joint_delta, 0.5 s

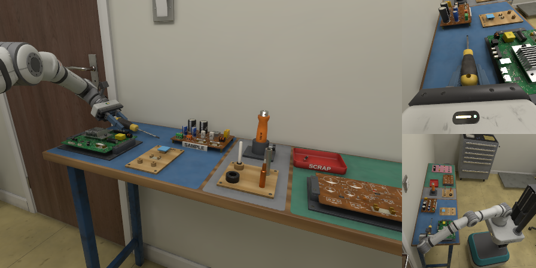R joints -19 72 42 -48 98 -54, 738 55 25, -13 -83 -55, -99 16 -1, 32. Torso joints 402. Base. Camera 11 -457 294, 91 26 -33, 28 -96 2

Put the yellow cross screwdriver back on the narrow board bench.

R501501504507490506514 B500500500
